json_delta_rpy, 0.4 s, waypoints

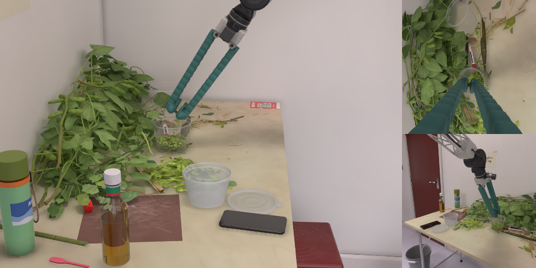R 1025 -136 132, 53 -7 -84, -83 11 -54, 7. Camera 802 1517 674, 9 -93 -35, -100 -10 1

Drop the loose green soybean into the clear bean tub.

{"arm": {"position": {"x": 11.9, "y": -0.8, "z": -3.3}, "rotation": {"roll": -0.3, "pitch": -1.6, "yaw": -0.7}, "grip": 0.02}}
